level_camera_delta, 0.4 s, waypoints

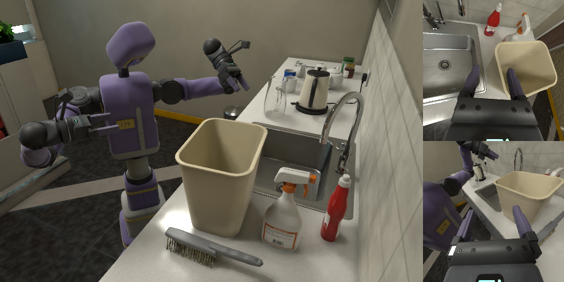R -271 357 679, 85 7 53, 53 3 -85, 68. L 100 336 892, 54 57 -62, -61 -23 -75, 50. Camera 701, 0 52 85, 100 0 0

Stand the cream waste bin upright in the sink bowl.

R500500500500500500500 L455560445530467520500
